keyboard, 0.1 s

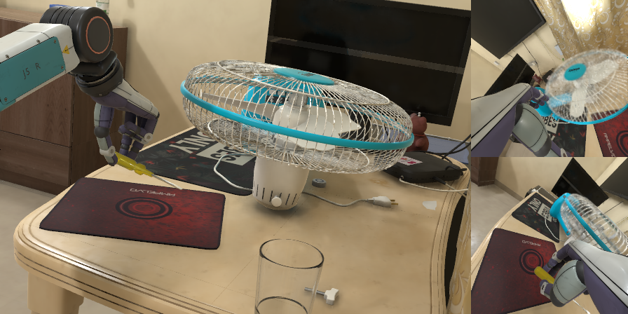R -148 280 863, -1 100 2, 59 -2 81, 13, tips 16 34 120, 23 62 122, 7 62 122, -8 29 64, -17 31 56. L -103 21 1080, 0 100 0, -92 0 -40, 93, tips 15 10 122, 21 -103 119, 4 -105 123, -13 -106 119, -28 -102 98. Camera 402, 3 29 96, 99 -12 0

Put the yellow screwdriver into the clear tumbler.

R> d8 r4 s6 i3 e2 j1 x13
